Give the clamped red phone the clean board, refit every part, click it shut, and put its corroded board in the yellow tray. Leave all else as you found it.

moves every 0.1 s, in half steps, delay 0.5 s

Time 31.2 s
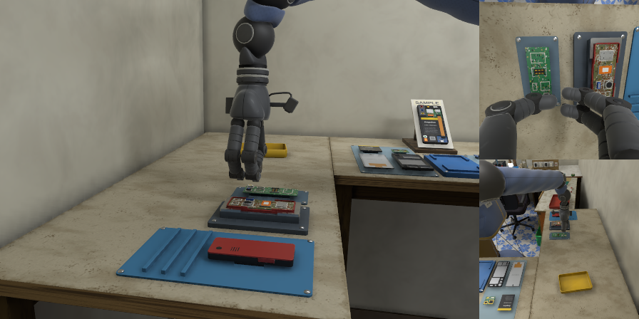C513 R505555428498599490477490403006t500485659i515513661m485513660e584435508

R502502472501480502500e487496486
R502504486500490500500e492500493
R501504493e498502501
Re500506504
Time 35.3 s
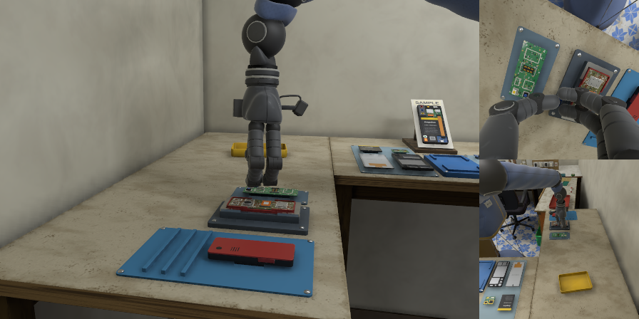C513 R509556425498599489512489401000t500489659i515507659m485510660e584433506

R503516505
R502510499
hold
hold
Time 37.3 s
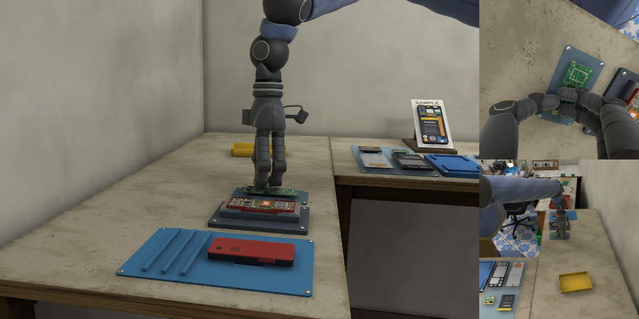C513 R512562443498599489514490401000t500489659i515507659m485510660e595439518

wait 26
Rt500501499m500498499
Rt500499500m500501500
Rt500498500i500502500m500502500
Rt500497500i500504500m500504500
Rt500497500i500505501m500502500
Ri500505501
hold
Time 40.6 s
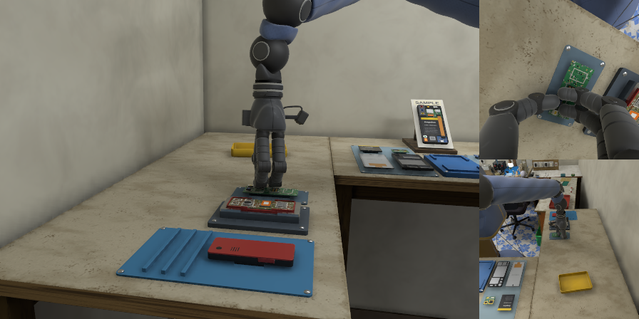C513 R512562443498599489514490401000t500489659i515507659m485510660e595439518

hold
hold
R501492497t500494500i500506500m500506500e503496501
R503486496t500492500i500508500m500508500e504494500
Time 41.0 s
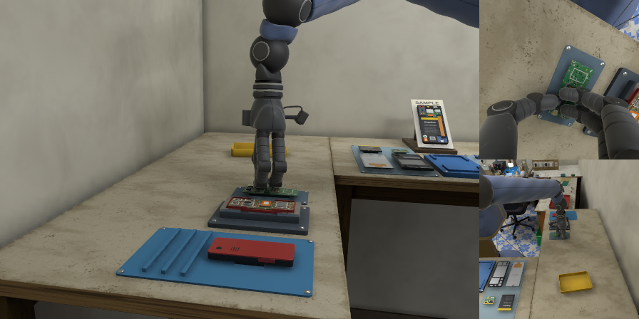C513 R512562443498599489514490401003t500486659i515510659m485513660e595439518

R503476492e506490499
R505470482500502500500e501488493
R508472458502508499500e486484480
R510478435505514497500
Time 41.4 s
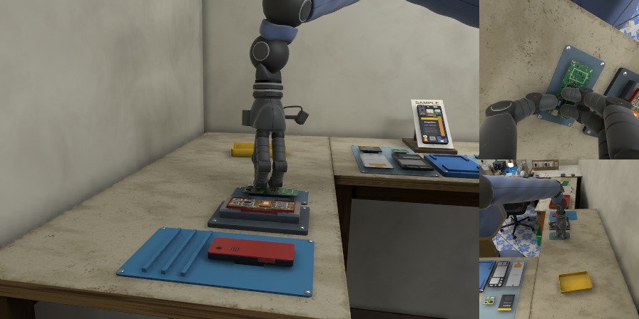C513 R512562443498599489514490401005t500485659i515513660m485513660e595439518

R511486414508516498500
R515494404510518497500e440480442
R516498405507518496500e441482438
R515498412507518496500e444486441
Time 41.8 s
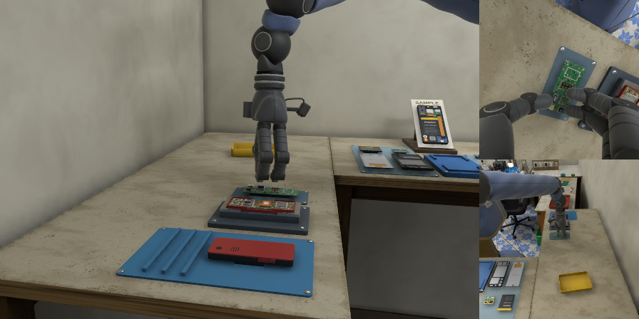C513 R513558440497599489512490401020t500478659i515521660m485521660e595436517

R514498429505516497500e453492450
R510498444504512498500e465496461
R507502461
R505504473500502500500
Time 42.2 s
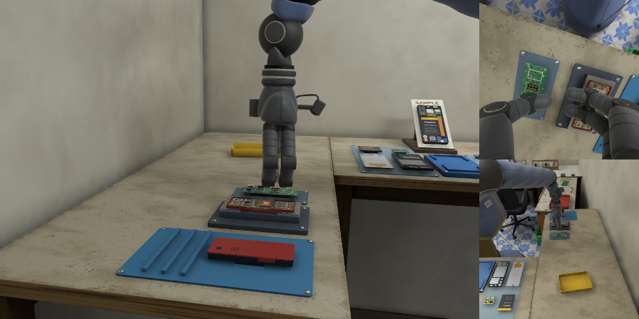C513 R516556422498600496499496400021t500478659i515521660m485521660e586431506

R502504486
R502504495
hold
hold
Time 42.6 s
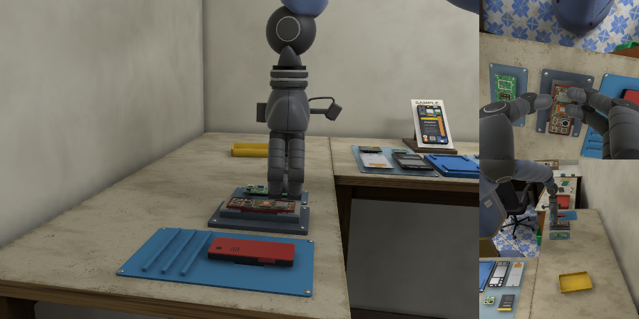C513 R519556408500600500489500401021t500478659i515521660m485521660e576428494

hold
hold
hold
hold
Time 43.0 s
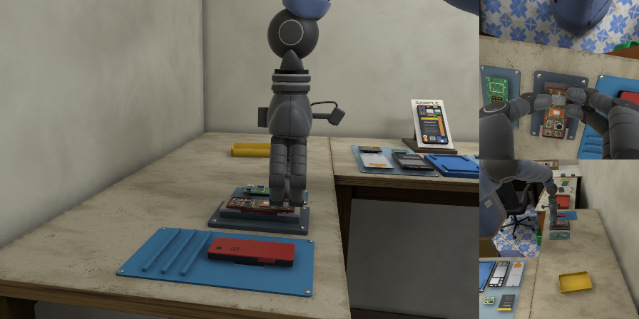C513 R519557405500600500488500401021t500478659i515521660m485521660e573429492

R501500497
R501504497
R502506499
R502506499
hold
R503500496
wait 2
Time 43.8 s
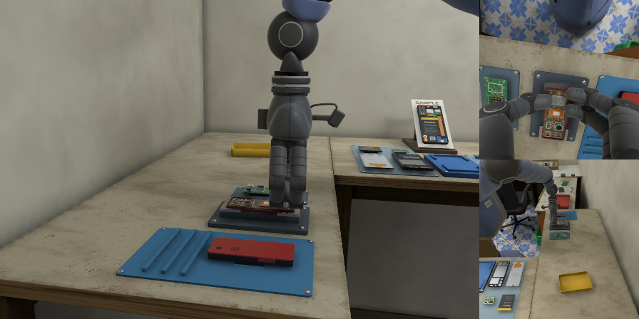C513 R519558405500600500488500401021t500478659i515521660m485521660e573429492

Rt500506500i500496500m500496500
Rm500495500
Rt500506500i500496500
Rt500499500i500496500m500499500
Ri500496500m500500499
Ri500496500
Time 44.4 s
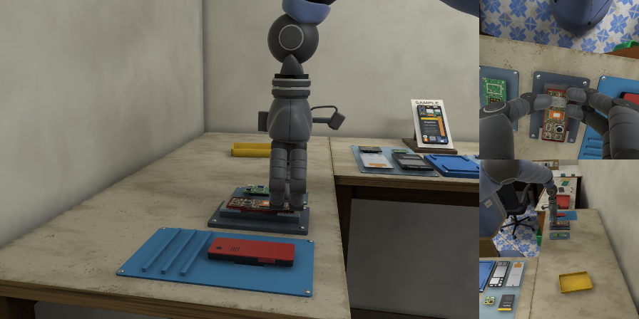C513 R519559405499600500488500401021t500478658i515521660m485521660e573430492

Ri500496501
Ri500496500
Ri500495500
Ri500495500
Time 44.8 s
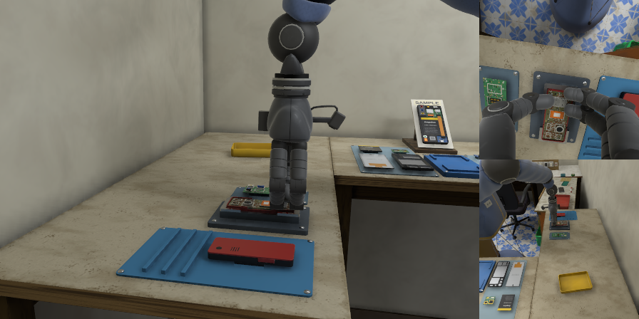C513 R519559405499600500488500401015t500480659i515516660m485519661e573430492

Rt500501500i500501500
Rt500502500i500501500m500499500
hold
hold
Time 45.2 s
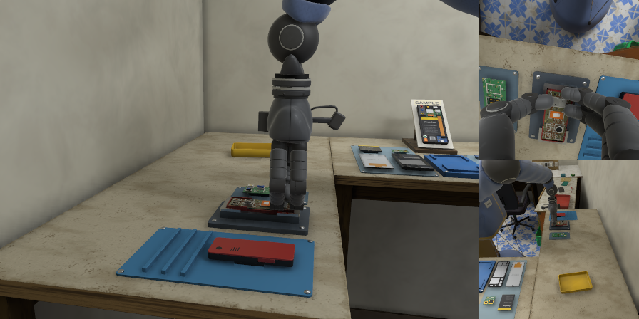C513 R519559405500600500488500401013t500480658i515511660m485519660e573430492

R502498499
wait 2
R501496497
R501494497
R502490499m500497499
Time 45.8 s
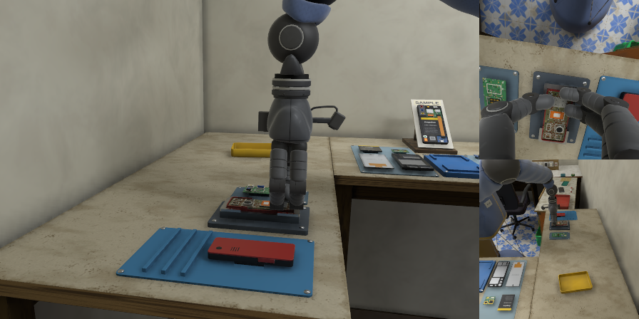C513 R519559406500600500488500401011t500481659i515510659m485520660e573430492

R506486513
R511482530
R517486556m500498499e543498541
R521490579e556500555
R524494595e566510566
R527498600e569518568
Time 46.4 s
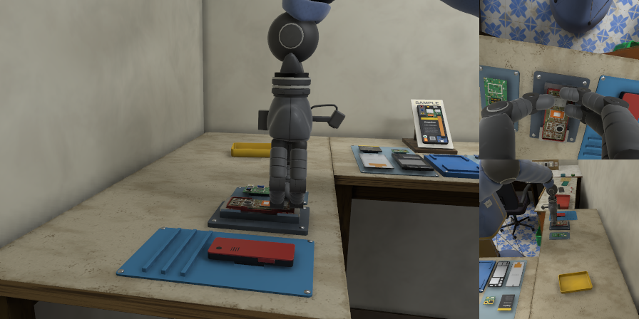C513 R519558406500600500488500401011t500481659i515510659m485520660e573429492

R527498600e572518565
R527498600e573520562
R527504596e568524556
R525512588502500499500e560526551
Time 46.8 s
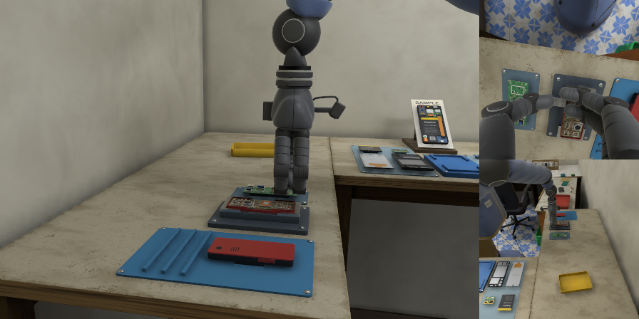C513 R522555417499600500488500401011t500481659i515510659m485520660e582428501

R518524569
R512534547
R508534525
R504526509
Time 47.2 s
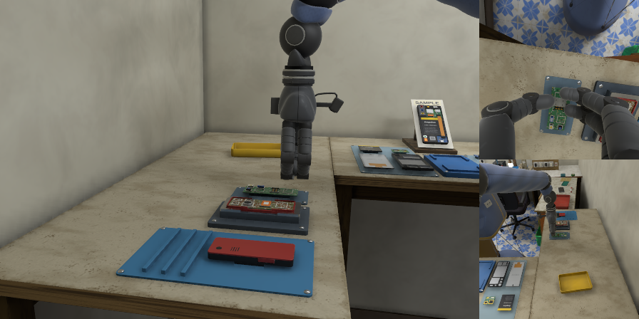C513 R528556443499600499488499401011t500481659i515510659m485520660e602433519

R502514499
R501506497
hold
hold
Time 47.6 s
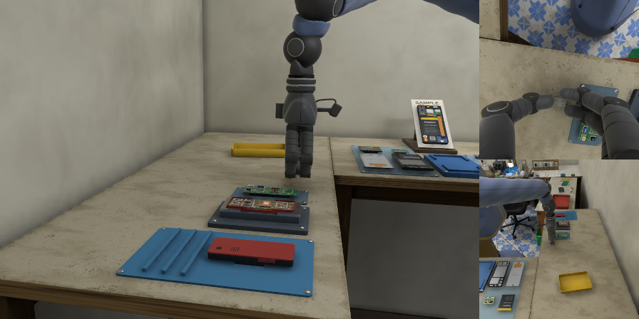C513 R531561456500600499489499401011t500481659i515510659m485520660e608438525

hold
Rm500499500
Rt500501500m500499500
Rt500498500i500502500m500502500
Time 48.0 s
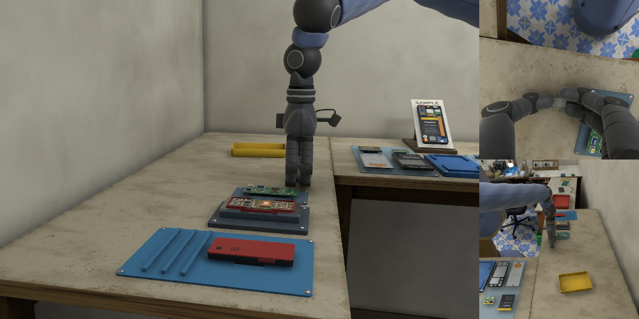C513 R531565458500600500488500401011t500481659i515510659m485520660e607440526

Rt500497500i500503500m500503500
Rt500495500i500506500m500505500
Rt500497500i500509500m500502500
Rt500499500m500499500
Ri500506501
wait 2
R501492497t500503499i500499499m500499499
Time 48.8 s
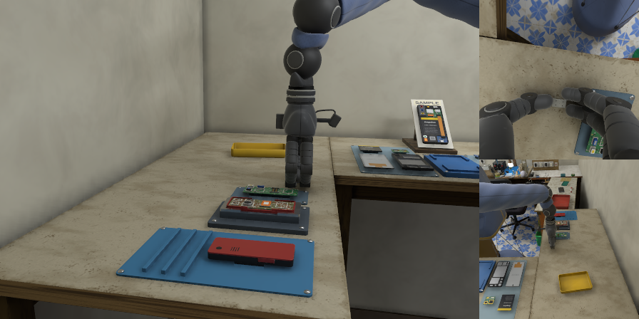C513 R531565458500600500488500401019t500477659i515514659m485523660e607440526

R501488497500498500500t500508496i500494497m500494497
R500480496500492500500t500503499i500498499m500498499
R499474494500484500500t500507497i500494498m500494498e506484495
R495468485500474500500t500499502i500500502m500499502
R490468476500466500500t500502500i500497500m500497500
